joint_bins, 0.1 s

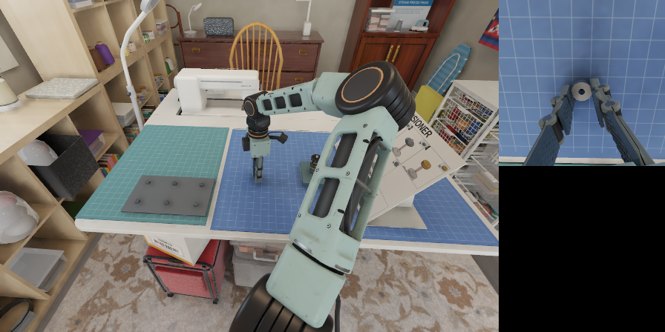R joints 74 53 59 95 -51 62 -65, 462 -309 30, 0 -1 -100, -91 42 -1, 25. Torso joints 231. Base. Camera -13 84 615, 60 -45 -66, -60 -80 0

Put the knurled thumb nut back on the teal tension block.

129 125 130 127 131 131 126 36 128 128 128 128
